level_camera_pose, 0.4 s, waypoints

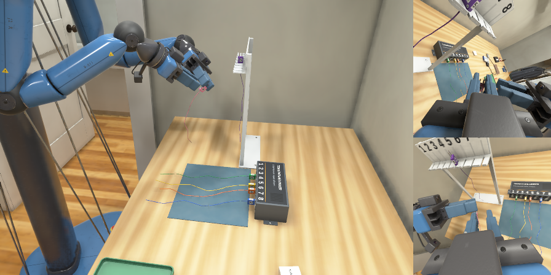R -39 317 878, 69 65 32, 26 19 -95, 22. L 1 336 919, 36 30 -89, -56 -69 -46, 15. Base. Camera 609, 0 50 87, 100 0 0
R490579470569565532526519405022 L500584480536530411444431454015 B500500500

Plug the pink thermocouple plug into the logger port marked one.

R485583467558575532524522406022 L497586473525522406442426467000
